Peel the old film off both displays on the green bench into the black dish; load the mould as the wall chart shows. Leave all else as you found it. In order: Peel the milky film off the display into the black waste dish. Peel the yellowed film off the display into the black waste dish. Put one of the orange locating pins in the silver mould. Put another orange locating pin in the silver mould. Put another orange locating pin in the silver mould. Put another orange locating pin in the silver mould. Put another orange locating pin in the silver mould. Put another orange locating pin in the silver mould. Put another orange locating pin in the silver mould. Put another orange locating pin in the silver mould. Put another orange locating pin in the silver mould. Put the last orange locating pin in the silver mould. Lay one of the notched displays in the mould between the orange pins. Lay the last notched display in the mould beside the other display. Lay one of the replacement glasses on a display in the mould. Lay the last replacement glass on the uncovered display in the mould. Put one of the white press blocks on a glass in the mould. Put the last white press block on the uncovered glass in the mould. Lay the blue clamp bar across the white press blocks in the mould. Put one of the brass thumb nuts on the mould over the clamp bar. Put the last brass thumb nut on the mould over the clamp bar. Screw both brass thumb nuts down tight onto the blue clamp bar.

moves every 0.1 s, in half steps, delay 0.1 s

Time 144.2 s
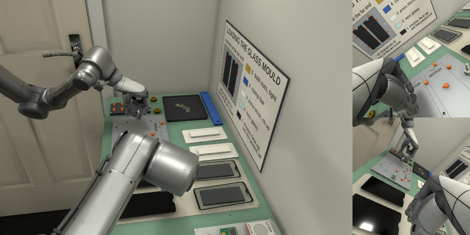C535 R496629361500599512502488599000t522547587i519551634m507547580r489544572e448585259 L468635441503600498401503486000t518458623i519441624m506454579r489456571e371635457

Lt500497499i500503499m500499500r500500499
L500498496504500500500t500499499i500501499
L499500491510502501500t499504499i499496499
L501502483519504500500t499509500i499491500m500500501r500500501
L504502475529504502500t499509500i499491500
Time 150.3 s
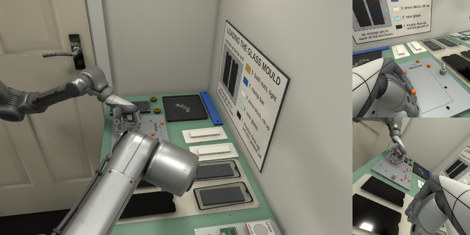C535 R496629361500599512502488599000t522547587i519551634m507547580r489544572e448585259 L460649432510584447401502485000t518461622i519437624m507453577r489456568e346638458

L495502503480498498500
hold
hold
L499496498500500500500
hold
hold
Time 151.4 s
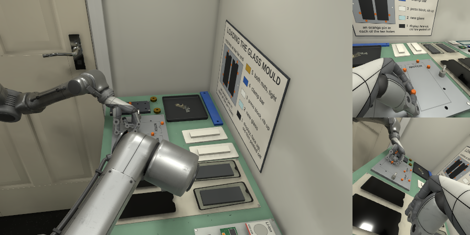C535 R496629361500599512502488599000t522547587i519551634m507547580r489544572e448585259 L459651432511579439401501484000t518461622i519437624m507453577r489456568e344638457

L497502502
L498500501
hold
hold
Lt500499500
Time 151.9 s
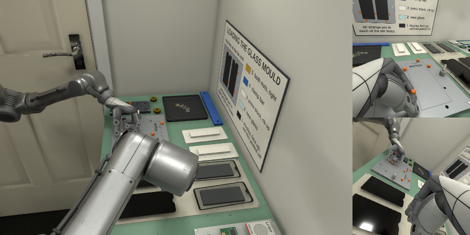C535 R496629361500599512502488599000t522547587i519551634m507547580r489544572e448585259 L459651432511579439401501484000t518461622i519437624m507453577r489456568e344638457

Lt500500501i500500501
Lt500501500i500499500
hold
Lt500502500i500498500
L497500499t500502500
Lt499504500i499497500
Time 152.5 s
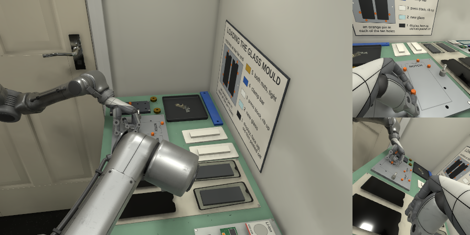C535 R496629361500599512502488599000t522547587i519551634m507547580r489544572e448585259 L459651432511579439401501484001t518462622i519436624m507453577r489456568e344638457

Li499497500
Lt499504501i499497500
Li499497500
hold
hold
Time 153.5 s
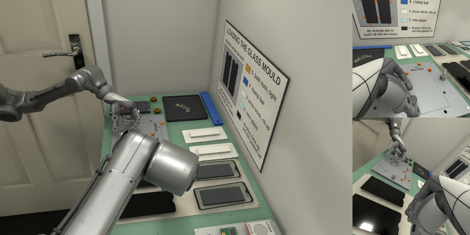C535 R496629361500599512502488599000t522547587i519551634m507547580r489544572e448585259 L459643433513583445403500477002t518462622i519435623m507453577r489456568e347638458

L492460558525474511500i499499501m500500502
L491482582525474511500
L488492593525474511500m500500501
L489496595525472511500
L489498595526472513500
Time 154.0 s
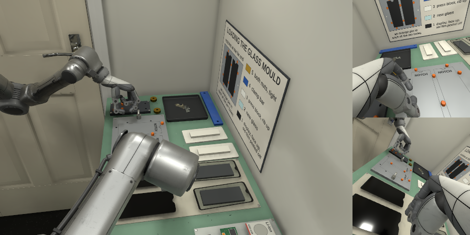C535 R496629361500599512502488599000t522547587i519551634m507547580r489544572e448585259 L457638455515594468411499454005t517465622i518433624m507453579r489456571e349634465

L489498595528472511500
L489498595528474511500
L489500592527474510500
L492506584525474511500
L492522565519478509500
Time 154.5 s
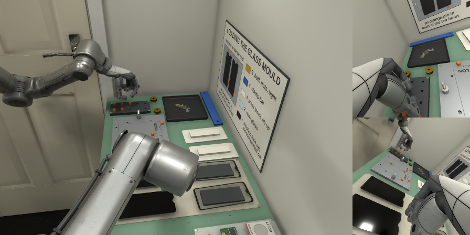C535 R496629361500599512502488599000t522547587i519551634m507547580r489544572e448585259 L455639480510599493425503434005t517465622i518433624m507454579r489456571e351630471

L495546538
L498556515
L498548504503500501500
L497532499
L499522498
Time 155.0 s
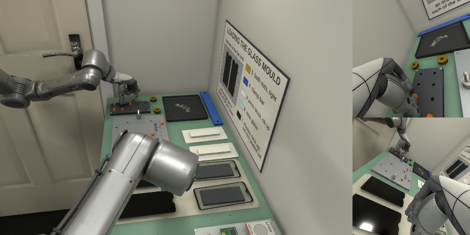C535 R496629361500599512502488599000t522547587i519551634m507547580r489544572e448585259 L454650486508600498428505431005t517465622i518433624m507454579r489456571e348631469

L498514497
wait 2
Li500501500
hold
Lt500498500i500503500
Lt501496500i501505500
hold
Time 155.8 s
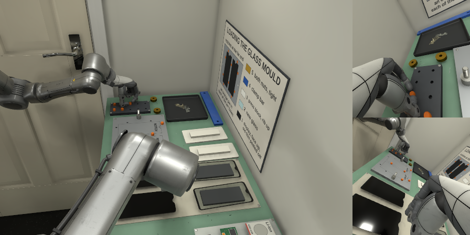C535 R496629361500599512502488599000t522547587i519551634m507547580r489544572e448585259 L454652486508600499428505431002t518463622i518435624m507454579r489456571e348632468

Lt501496500i500499500
Lt500499500i500502499
Lt500498499i500504498m500500497r500500497
Lt500499499
Lt500498499m500500496r500500497
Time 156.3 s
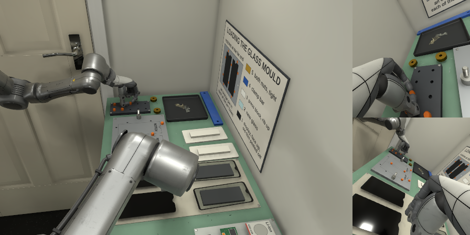C535 R496629361500599512502488599000t522547587i519551634m507547580r489544572e448585259 L454652486508600499428505431000t518461621i519436623m507453577r489456569e348632468

Lt500498500i500503500m500500497r500500497
Lm500500497r500500497
hold
L499502498t500497499m500499498r500499498
hold
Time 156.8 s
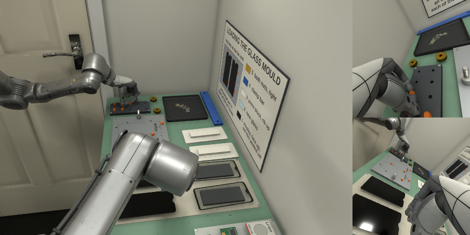C535 R496629361500599512502488599000t522547587i519551634m507547580r489544572e448585259 L454652486508600499428505431000t518461622i519437623m507453573r489456565e348632468

L499500498t500498500i500502500e500496504
L499496498i500501500
L499492498t500499500m500500501r500500501
L497488499m500500502r500500502
L497488499
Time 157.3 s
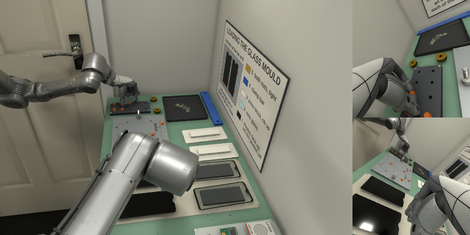C535 R496629361500599512502488599000t522547587i519551634m507547580r489544572e448585259 L454651486508600499428505431001t518461622i519436624m507452573r489455565e348631469

Li500501500m500500502r500501502
Lm500500502
Lr500500502
Li500501499m500500502r500500501
L499492498
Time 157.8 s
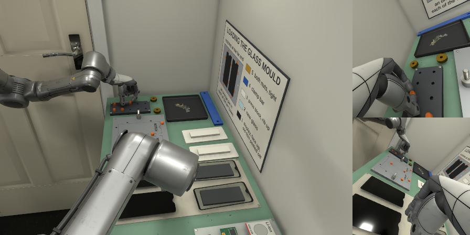C535 R496629361500599512502488599000t522547587i519551634m507547580r489544572e448585259 L454650486508600499428505431001t518461622i519436624m507453576r489456568e348631469

L499480498
L500464496500504500500r500500501
L504446491500510500500
L521446473500514500500
L546466445500516500500t500499500
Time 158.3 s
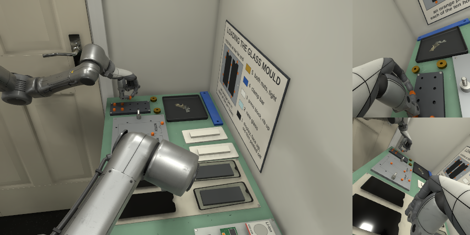C535 R496629361500599512502488599000t522547587i519551634m507547580r489544572e448585259 L456641483508600498424505435001t518461622i519436624m507453577r489456569e352628472

L565488422500518500500
L572496413500520500500
L572498413499520498500e572500481
L566500419499518498500
L550514435499514498500
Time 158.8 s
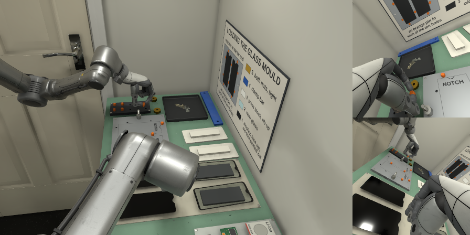C535 R496629361500599512502488599000t522547587i519551634m507547580r489544572e448585259 L474640462507600497414505449001t518461622i519436624m507453577r489456569e370629467

L527532463
L510540485
L501536497
L497524499
hold
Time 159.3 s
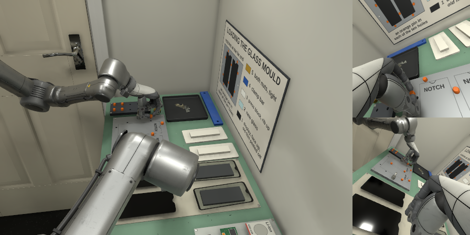C535 R496629361500599512502488599000t522547587i519551634m507547580r489544572e448585258 L478648457508600496413505452001t518461622i519436624m507453577r489456569e371631463

hold
hold
L498502501
L500506500
L500508500
L497508499
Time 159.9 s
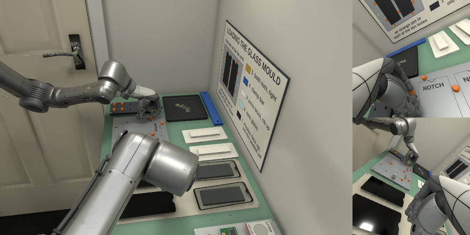C535 R496629361500599512502488599000t522547587i519551634m507547580r489544572e448585258 L478649457508600496413505452001t518461622i519436624m507453577r489456569e370632463

L496508498
L496508498
Li500501500
L497500499
hold
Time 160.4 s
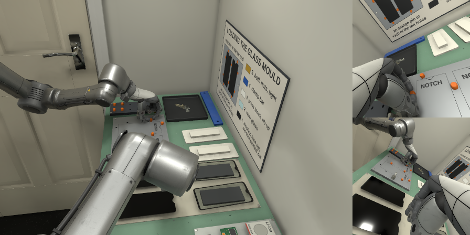C535 R496629361500599512502488599000t522547587i519551634m507547580r489544572e448585258 L478651457508600496413505452000t518461622i519436623m507453577r489456569e370632462

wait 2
Li500501500
Lt500501500i500499500
hold
Lt500502500i500498500
Lt500502500
Li500498500
hold
Li499500500
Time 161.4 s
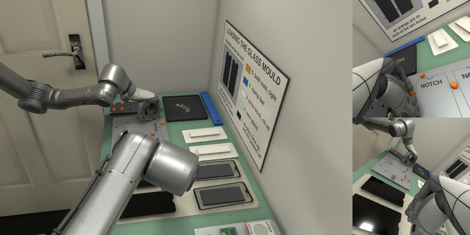C535 R496629361500599512502488599000t522547587i519551634m507547580r489544572e448585258 L478651457508600496413505452004t517463622i518433624m507453577r489456569e369632462

Li500501500
L497488499i500501500
L497474499
L494454501500496500500t500501500m500500501r500500501
L487434505500488500500m500500502r500500502
L465436519500484500500t500501500e505490513
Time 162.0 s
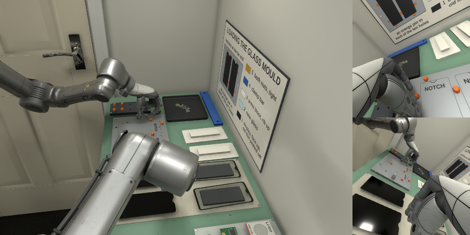C535 R496629361500599512502488599000t522547587i519551634m507547580r489544572e448585258 L477643458508600497415505448004t517464622i518434624m507453578r489456570e372631463

L434462537500482500500t500501500m500500502e467496519
L410486549501482502500e434504518
L403496553501482502500r500501501e423506515
L408504550500482500500e423506511
L418514546500482500500
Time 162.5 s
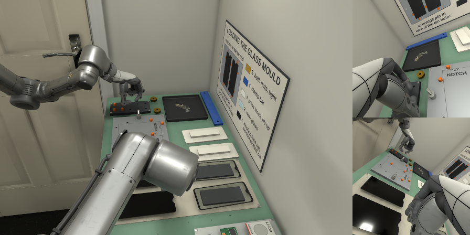C535 R496629361500599512502488599000t522547587i519551634m507547580r489544572e448585258 L456638469509600498424506435005t517465622i518434624m507453580r489457572e355632468

L439530534501488502500
L466550518501494502500
L487554505
L497542499
L499526498
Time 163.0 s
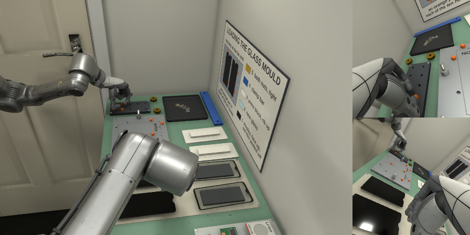C535 R496629361500599512502488599000t522547587i519551634m507547580r489544572e448585259 L448649474508600498428505431005t517465622i518434624m507453580r489457572e343634465

L499518498
L497512499
hold
hold
Lt500501501i500499501
hold
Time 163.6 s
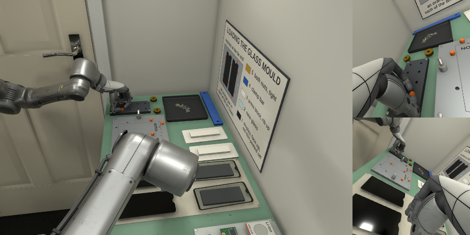C535 R496629361500599512502488599000t522547587i519551634m507547580r489544572e448585259 L448652475509600499428505431005t517464622i519434624m507453580r489457572e342635464

Lt500498501i500503501
Lt500496500i500505500
L499504498
Lt500498500i500499500
Lt500498500i501503499r500500499
Lt500497499i501504498m500500497r500500497
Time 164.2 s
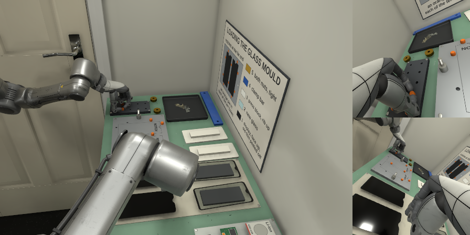C535 R496629361500599512502488599000t522547587i519551634m507547580r489544572e448585259 L448652475509600499428506431001t518462622i519435624m507453580r489457572e342635464

hold
Lm500500496r500500497
Lm500500497r500500497
Lm500500497r500500497
Lm500500497r500499497
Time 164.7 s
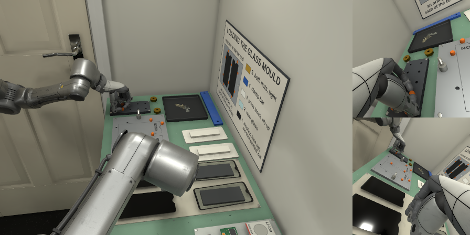C535 R496629361500599512502488599000t522547587i519551634m507547580r489544572e448585259 L448652475509600499428505431000t518461621i519437623m507453575r489457567e342635464

L499500498i500502500
L499496498t500499500r500499499
L499492498i500501500m500500501r500499501
L499488498m499500502
Lt500499500r500500502
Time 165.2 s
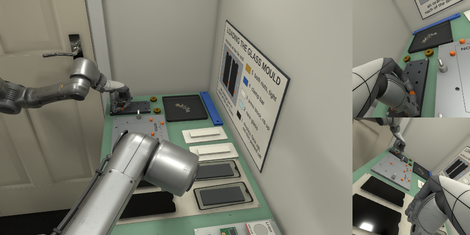C535 R496629361500599512502488599000t522547587i519551634m507547580r489544572e448585259 L448651474509600499428505431001t518461622i519437624m507453573r489455565e343634464

L497494499m500500502
Lm500500502r500501502
Lt500499500m500500502
Li500501500
L499492498m500500501
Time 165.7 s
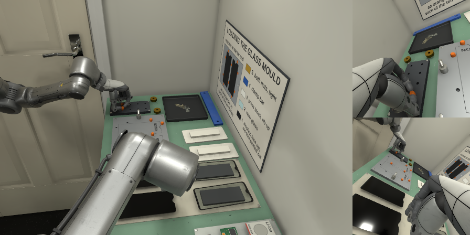C535 R496629361500599512502488599000t522547587i519551634m507547580r489544572e448585259 L448650475509600499428505431001t518462622i519436624m507453576r489456568e343634464

L499482498m500500501r500500501
L500474488500502500500i500502499
L504468472500506500500
L511472447500510500500e530500499
L516486421500510500500m500500501e537508485
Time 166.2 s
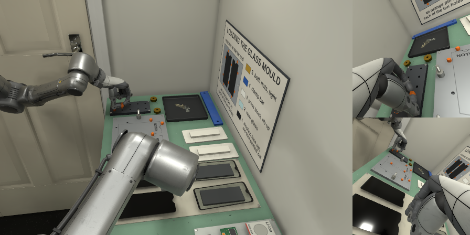C535 R496629361500599512502488599000t522547587i519551634m507547580r489544572e448585259 L449644469508600498425505434001t518462622i519436624m507453577r489456569e347634465

L522494403500510500500e543514470
L523498398500512500500e548516463
L523498398498512501500e548516460
L522500399498512501500e548516460
L523498398500512500500e549514457
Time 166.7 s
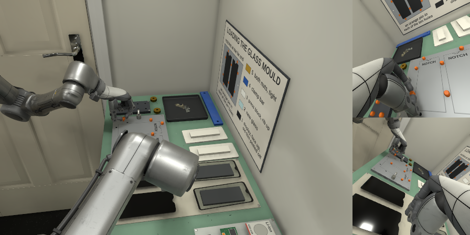C535 R496629361500599512502488599000t522547587i519551634m507547580r489544572e448585259 L455644443508600498419505441001t518462622i519436624m507453577r489456569e358638455

L523498398500512500500e550512454
L522498399498512501500e549510453
L523500401498510501500e548508451
L521502411499510498500e541506455
L516508428499508498500e528506465
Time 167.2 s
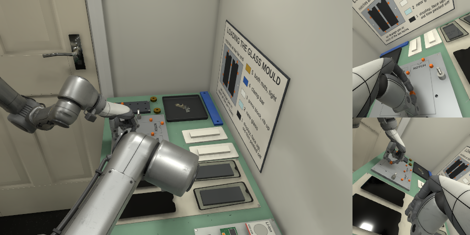C535 R496629361500599512502488599000t522547587i519551634m507547580r489544572e448585259 L461644419508600497414505449001t518462622i519436624m507453577r489456569e368640445

L507518454498506501500
L502520480
L499516498
L498508501499500498500
hold
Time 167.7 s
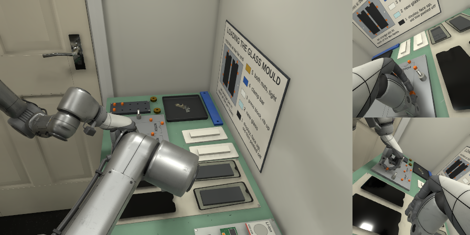C535 R496629361500599512502488599000t522547587i519551634m507547580r489544572e448585259 L462648410507600496413505452001t518462622i519436624m507453577r489456569e370642440

hold
hold
L498502501
L499504503
L499508503
L498508501
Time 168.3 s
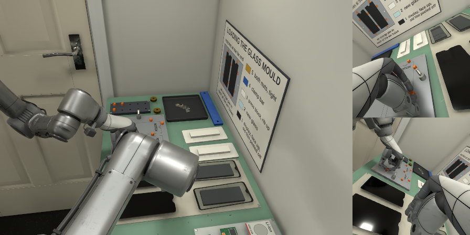C535 R496629361500599512502488599000t522547587i519551634m507547580r489544572e448585259 L463650411508600496413505452001t518462622i519436624m507453577r489456569e369642440

L496508500
L495508499
hold
hold
hold
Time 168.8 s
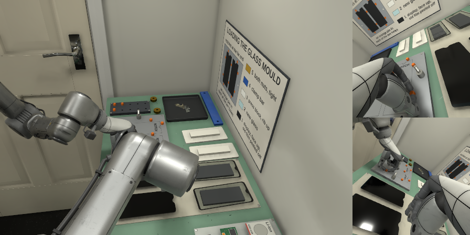C535 R496629361500599512502488599000t522547587i519551634m507547580r489544572e448585259 L462651411508600496413505452001t518462622i519436624m507453577r489456569e368642440

Li500501500
Lt500499500i500501500
Lt500501500i500499500
hold
Lt500502500i500498500
Lt500502500
